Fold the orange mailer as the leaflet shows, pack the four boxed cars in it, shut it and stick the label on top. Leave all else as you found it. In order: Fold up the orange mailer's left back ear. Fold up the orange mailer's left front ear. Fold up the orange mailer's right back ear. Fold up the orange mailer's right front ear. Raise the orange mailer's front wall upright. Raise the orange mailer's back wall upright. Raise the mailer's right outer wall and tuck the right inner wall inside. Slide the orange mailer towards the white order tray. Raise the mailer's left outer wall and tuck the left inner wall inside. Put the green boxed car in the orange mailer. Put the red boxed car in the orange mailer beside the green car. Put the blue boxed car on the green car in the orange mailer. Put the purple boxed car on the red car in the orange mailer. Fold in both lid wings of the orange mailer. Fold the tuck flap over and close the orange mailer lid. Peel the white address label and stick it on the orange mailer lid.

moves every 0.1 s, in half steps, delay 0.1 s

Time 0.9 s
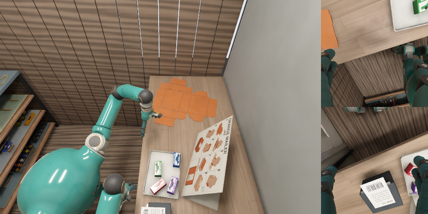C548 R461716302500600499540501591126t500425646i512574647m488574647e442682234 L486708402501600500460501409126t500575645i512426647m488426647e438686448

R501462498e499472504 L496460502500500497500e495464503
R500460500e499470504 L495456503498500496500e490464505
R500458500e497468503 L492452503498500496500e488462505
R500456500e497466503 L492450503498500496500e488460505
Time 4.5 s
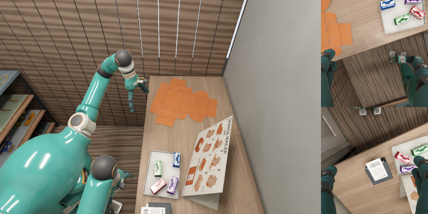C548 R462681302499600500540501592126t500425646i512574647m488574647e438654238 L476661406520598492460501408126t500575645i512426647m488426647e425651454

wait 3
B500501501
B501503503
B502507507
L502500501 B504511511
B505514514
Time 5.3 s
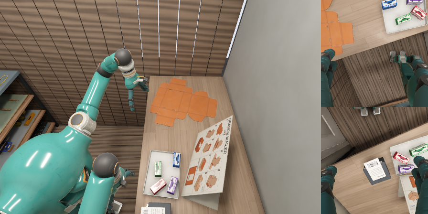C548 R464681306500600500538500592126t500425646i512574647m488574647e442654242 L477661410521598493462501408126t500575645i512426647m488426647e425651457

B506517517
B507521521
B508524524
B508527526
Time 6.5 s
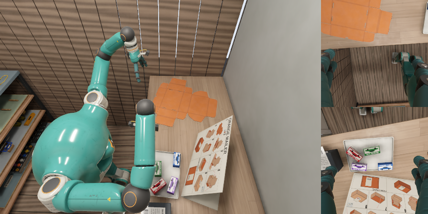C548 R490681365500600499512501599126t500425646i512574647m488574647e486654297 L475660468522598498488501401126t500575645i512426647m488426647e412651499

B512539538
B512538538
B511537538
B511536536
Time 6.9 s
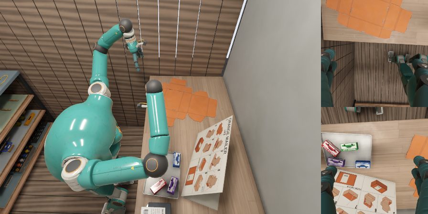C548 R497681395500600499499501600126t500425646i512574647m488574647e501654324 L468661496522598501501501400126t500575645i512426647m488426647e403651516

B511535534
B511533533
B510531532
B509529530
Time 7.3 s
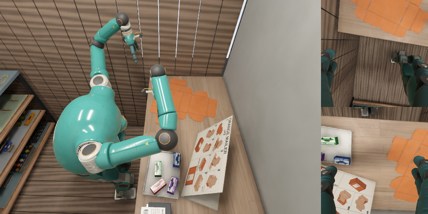C548 R500681419500600499489501599126t500425646i512574647m488574647e510654350 L460661516522598503511501401126t500575645i512426647m488426647e393651530

B508527526
B508524523
B507521521
B506517518
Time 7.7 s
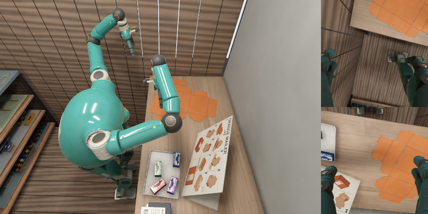C548 R500681436500600499482501598126t500425646i512574647m488574647e516654368 L454661530521598505518501402126t500575645i512426647m488426647e385651540

B505514514
B503510510
B502507507
hold
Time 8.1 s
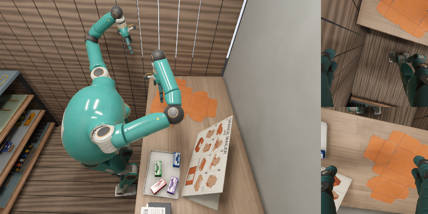C548 R500681443500600499479501598126t500425646i512574647m488574647e518654377 L451661536521598505521501402126t500575645i512426647m488426647e382651544

hold
hold
hold
hold
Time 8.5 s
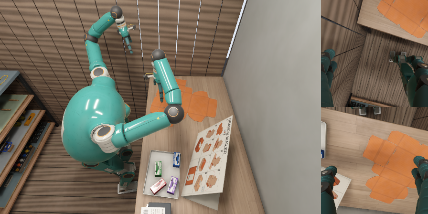C548 R500681442500600499479501598126t500425646i512574647m488574647e518654377 L451661535521598506521501402126t500575645i512426647m488426647e382651544

hold
hold
L500502500
L500504503
L500506503
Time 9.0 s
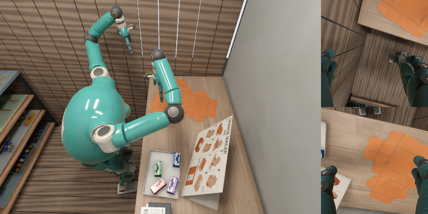C548 R500681443500600499479501598126t500425646i512574647m488574647e518654377 L451661536521598506521501402126t500575645i512426647m488426647e381651544

L500508503497500500500e502510504
L500512506e503514505
L502514507497500500500e503514505
L502516507496500502500e500514506
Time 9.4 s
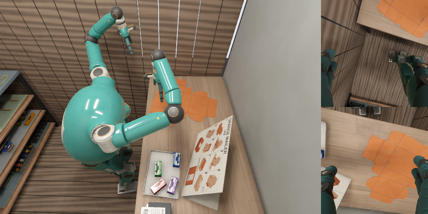C548 R500681443500600499479501598126t500425646i512574647m488574647e518654377 L451663537521598504521500402126t500575645i512426647m488426647e381654545

L503520508496500502500e500516506
L503522508496500502500e502520507
L503524508494500500500e502522507
L505526510494500500500e502524507
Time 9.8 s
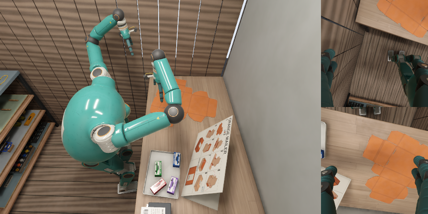C548 R500681443500600499479501598126t500425646i512574647m488574647e518653377 L452668538520598501521496402126t500575645i512426647m488426647e382658547

L506530508495500503500e506524508
L509532508493502502500e509524508
L512534508493502502500e508530509
L512536505493502502500e512532510
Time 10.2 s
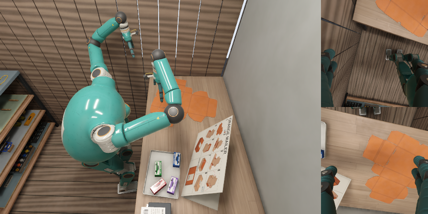C548 R500681443500600499479501598126t500425646i512574647m488574647e518654377 L454675540518598495520491402126t500575645i512426647m488426647e383664548

L513538503493504502500e513528509
L517540502493506505500e515530510
L520540501493506505500e522530511
L523540498493506502500e521532510
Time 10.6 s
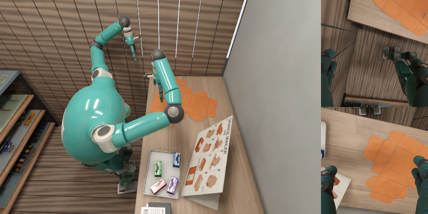C548 R500681443500600499479501598126t500425646i512574647m488574647e518654377 L457684540515598489517487402126t500575645i512426647m488426647e387670551

L524542494493506502500e523534510
L525542492493508505500e531530510
L528540489493510505500e529526509
L530542486496512505500e532526509
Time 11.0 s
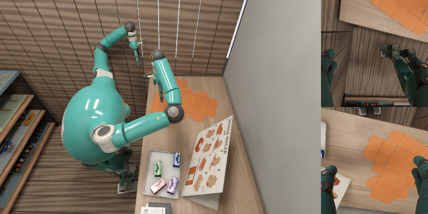C548 R500681443500600499479501598126t500425646i512574647m488574647e518654377 L463693539511598483511482402126t500575645i512426647m488426647e393677553

L531542485496512505500e536526510
Re499498502 L533538483496512505500e539524507
L533538481496512505500e540524505
L532536478498514506500e540522505
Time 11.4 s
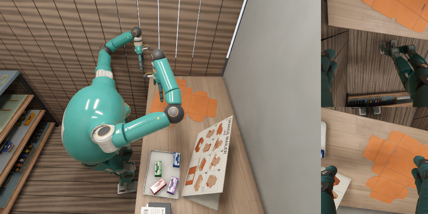C548 R500681443500600499479501598126t500425646i512574647m488574647e518654377 L469701535506598480504480402126t500575645i512426647m488426647e402682554

L534534476499514504500e541516504
L534530476499514504500e543510502
L533528473500514506500e546510502
L531528474503514505500e550510501
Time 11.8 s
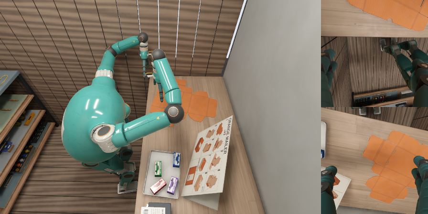C548 R500680443500600499479501598126t500425646i512574647m488574647e518654377 L476708530500598479494479402126t500575645i512426647m488426647e411685555

L529524472503516505500e541508501
L528522474503516505500e543502500
L527520475505514504500
L525516477505514504500
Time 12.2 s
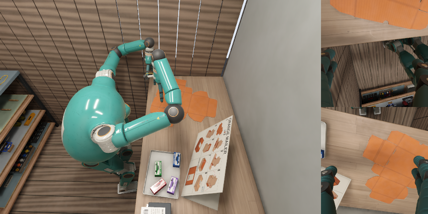C548 R500681443500600499479501598126t500425646i512574647m488574647e518654378 L482714524493598483484482403126t500575645i512426647m488426647e421685555

L524514478506514505500e537494497
L523514480507514504500e535490496
L518512482507512504500e532488496
L517510483507512504500e530488496
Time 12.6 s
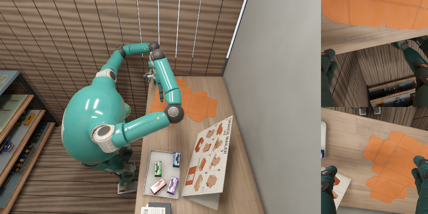C548 R500681443500600499479501598126t500425646i512574647m488574647e518654377 L487717520488599489474486404126t500575645i512426647m488426647e430683554

L516508485507512504500e531486495
L515506486507510504500e529480494
L512506489507508504500e526484494
L512504492509508502500e524484494
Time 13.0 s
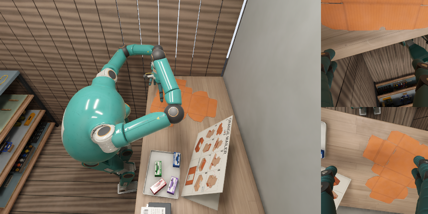C548 R500681443500600499479501598126t500425646i512574647m488574647e518654377 L490719517484599496467490406126t500575645i512426647m488426647e436680553

L509504492507508501500e517486496
L508502494507508501500e518486494
L507502495506506502500e514486496
L505500497506506502500e515486495
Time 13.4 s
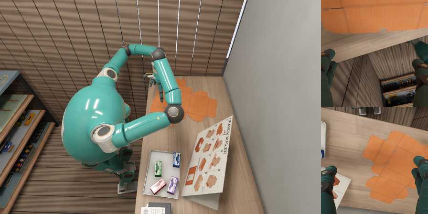C548 R500681443500600499479501598126t500425646i512574647m488574647e518654377 L492719516482598503461495408126t500575645i512426647m488426647e440677551

L504500498506504502500
L504500498504504501500e507492498
L504502498504504501500e508486497
L503500500e504490498
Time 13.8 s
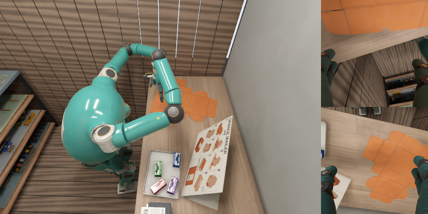C548 R500681443500600499479501598126t500425646i512574647m488574647e518654377 L493719515481598507458499409126t500575645i512426647m488426647e443674551

L503500500e504498498
Le500498500
hold
hold
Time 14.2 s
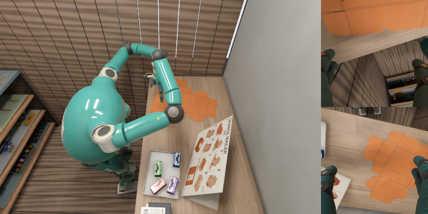C548 R500681443500600499479501598126t500425646i512574647m488574647e518654377 L493719515481598508458499409126t500575645i512426647m488426647e443674551

hold
B503498499
B511495497
L503500500502500501500 B519491496
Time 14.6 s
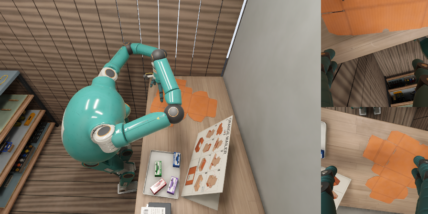C548 R501680442500600499480501598126t500425646i512574647m488574647e520654376 L495719515481598508457499410126t500575645i512426647m488426647e445674550

B519491496
B511495497
hold
hold
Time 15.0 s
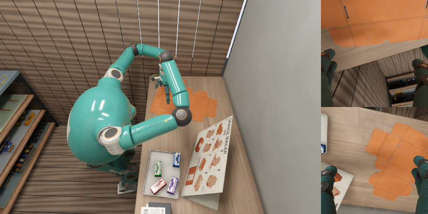C548 R509681439499600499481500598126t500425646i512574647m488574647e525654374 L504720512480598509456499410126t500575645i512426647m488426647e453674548

hold
hold
L504502498
hold
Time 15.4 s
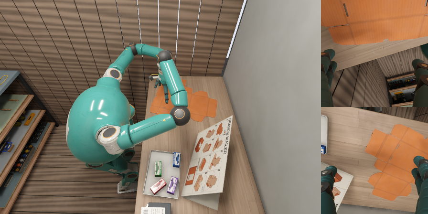C548 R508681440500600499480501598126t500425646i512574647m488574647e525654374 L502720513480598509457499410126t500575645i512426647m488426647e452674548

hold
hold
hold
L517506504498498499500t500496500i500504500m500504500e504494498
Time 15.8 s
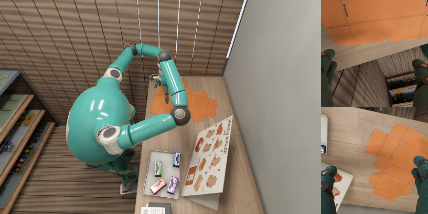C548 R508681440500600499480501598126t500425646i512574647m488574647e525654374 L502719512481598509457499410126t500575645i512426647m488426647e452674548

L532510509497498497500t500488500i500512500m500512500e512490495
L536512510495498496500t500488500i500512500m500512500e512492495
L536514510495496496500t500490500i500511500m500511500e512494495
L539512510497496495500t500493500i500511500m500511500e516496493
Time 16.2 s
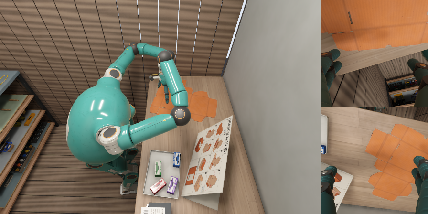C548 R508681440500600499480501598126t500425646i512574647m488574647e525654374 L509722514482598506458498409109t500564646i512438647m488438647e455672547

L539512510497498495500t500494500i500511500m500511500e519508493
L536512510495498496500t500495500i500511500m500511500
L536512510495496496500t500494499i500511498m500511498
L536512510497496495500t500493500i500511494m500511494
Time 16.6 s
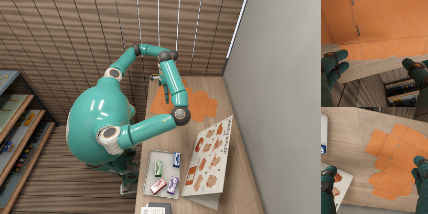C548 R508681440500600499480501598126t500425646i512574647m488574647e525654374 L517725517485599502460496408089t500556646i512451647m488451647e459674546

L536514510498496496500t500492500i500512489m500512489
L536514510497498497500t500491499i500513486m500513486
L538512511495498496500t500491495i500511489m500511489
L538512511497496495500t500491491i500503494m500503494
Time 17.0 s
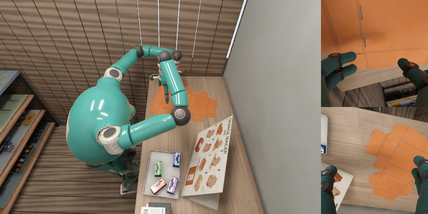C548 R508681440500600499480501598126t500425646i512574647m488574647e525654374 L525728519487599499462495408062t500546645i512467634m488467634e464677544

L538512509497496495500t500491488i500502498m500502498
L538512509495498496500t500488488i500502500m500502500
L536512510495498496500t500491496i500502500m500502500
L536514510495496496500t500494503i500508498m500508498
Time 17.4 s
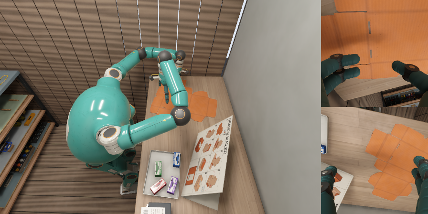C548 R508681440500600499480501598126t500425646i512574647m488574647e525654374 L534730521490599496464493407045t500533632i512471631m488471631e468679541

L536514510497496497500t500504503i500501500m500501500
L538514511498496496500t500501496i500499500m500499500
L538512511497498495500t500499495i500497501m500497501
L536512510495498496500
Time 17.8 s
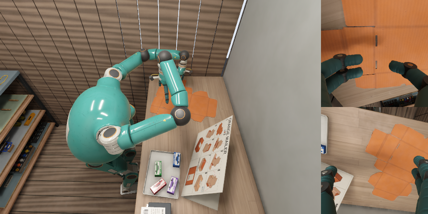C548 R508681440500600499480501598126t500425646i512574647m488574647e525654374 L542733524493600493467491406042t500532632i512473630m488473630e473682537

L538512509495496496500t500498499i500503499m500503499
L538514509495496496500i500499500m500499500
L536514510497498497500i500499500m500499500
L536512510498498496500
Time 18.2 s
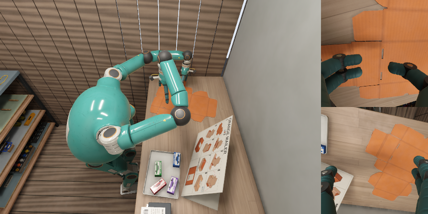C548 R508681440500600499480501598126t500425646i512574647m488574647e525654374 L550736526495599489469488406039t500529630i512473630m488473630e480683532

L539512510497496495500
L538514511495496496500
L535512509497496497500
L522506505
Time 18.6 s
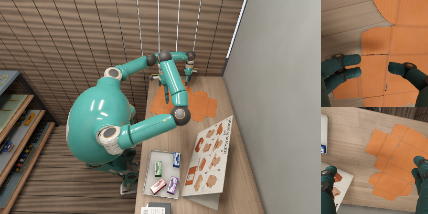C548 R508681440500600499480501598126t500425646i512574647m488574647e525654374 L558739528498599486470486406040t500529630i512472630m488472630e487684525

L507502501500500497500
L500500500
L499500502500500500500
hold
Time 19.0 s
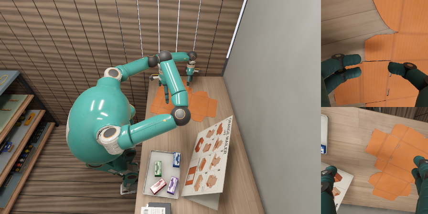C548 R508681440500600499480501598126t500425646i512574647m488574647e525654374 L560739528499599486471486405040t500529630i512472630m488472630e487684525

hold
hold
R502500501
R508500507504502498500
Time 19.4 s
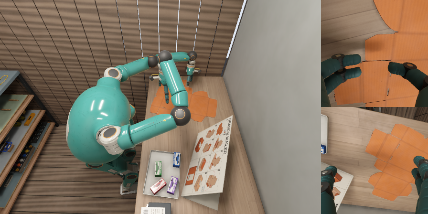C548 R508681440500600500481500598126t500425646i512574647m488574647e525654374 L560739528499599486471486405040t500529630i512472630m488472630e487684525

R514498515507506495500
R521496521509508492500
R528496526513508490500
R538494530516510490500
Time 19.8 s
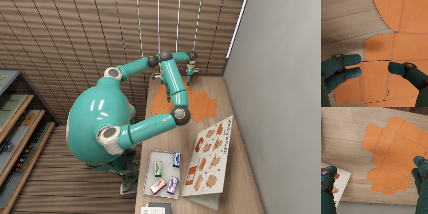C548 R512680444505600507485494599126t500425646i512574647m488574647e525654374 L560739528499599486471486405040t500529630i512472630m488472630e487684525

R548490536519514487500
R558486540523516483500
R568480543524516478500
R578474544527516475500
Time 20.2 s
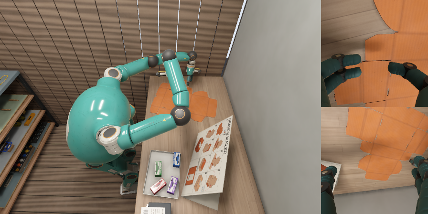C548 R528676455521595523496477597126t500425646i512574647m488574647e525653374 L560739528499599486471486405040t500529630i512472630m488472630e487684525

R585466542528518471500
R596456538530518468500
R605446535531518464500
R611436527531518458500
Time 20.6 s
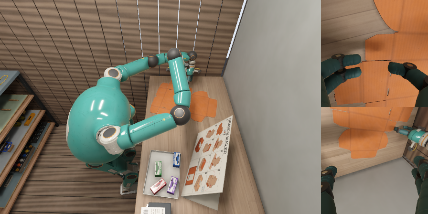C548 R547667463544582537500459591126t500425646i512574647m488574647e524651373 L560739528499599486471486405040t500529630i512472630m488472630e487684525

R613426518529518454500e500496497
R617414508526518448500e500498497
R615402498523516446500e500498497
R610394489521516442500e500496494 L500502500
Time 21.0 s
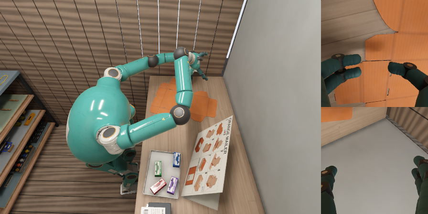C548 R573649465574552542493444582126t500425646i512574647m488574647e524651373 L560740528499599486471486405040t500529630i512472630m488472630e487684525

R600382478517514438500e500494494
R588380468511514435500e501496496
R577378463506514434500e501500496
R561374460499514433500e500498497
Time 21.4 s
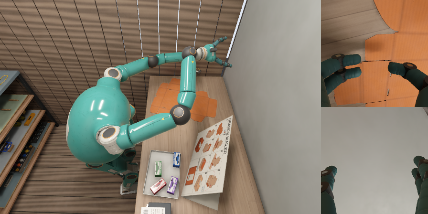C548 R594621459593508537474444579126t500425646i512574647m488574647e524649372 L560740528499599486471486405040t500529630i512472630m488472630e487684524

R544376458494514434500
R531384461486514433500
R517388465481514433500e500494494
R508404470475514437500e501500496 Le498496499
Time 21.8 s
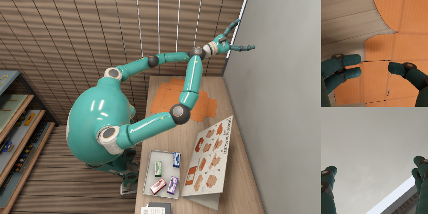C548 R601591450587461529459474588126t500425646i512574647m488574647e523647371 L560740528499599486471486405040t500529630i512472630m488472630e487684525

R500416476470516440500e501496496
R492424482465516443500e500492494
R495448490462518449500e501500496
R491454498460518452500e500494497
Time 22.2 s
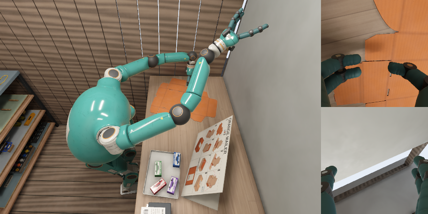C548 R600577447572438533466510594126t500425646i512574647m488574647e523646370 L560739528499599486471486405040t500529630i512472630m488472630e487684525

R493470502457520458500e501496496
R502488504455522464500e501500496
R506492505455522467500e500496497
R510500506454522471500e500498497
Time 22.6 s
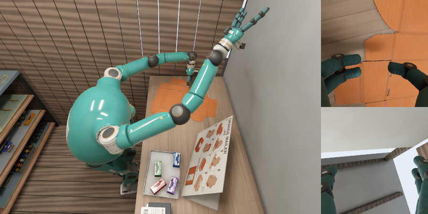C548 R600572448558432545489548587126t500425646i512574647m488574647e523645370 L560739528499599486471486405040t500529630i512472630m488472630e487684524

R515510505456524475500e500496497
R520516501457524479500e498496493
R523516498462522483500
R526520494464522487500
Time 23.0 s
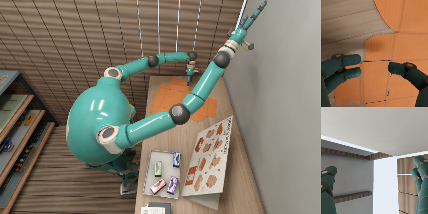C548 R604576448557441557515576564126t500425646i512574647m488574647e523644369 L560739528499599486471486405040t500529630i512472630m488472630e487683524

R529526494467520490500
R526520491469518490500
R526520491472518492500
R525516490477516496500
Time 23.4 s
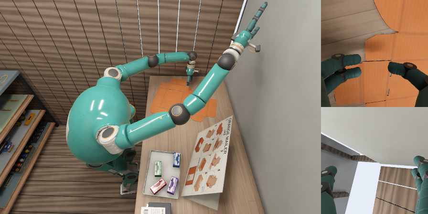C548 R610581447561449561527586544126t500425646i512574647m488574647e522643368 L560739528499599486471486405040t500529630i512472630m488472630e487684524

R520514489481512497500
R516512490486510498500
R514510493489508498500
R508504497494506498500
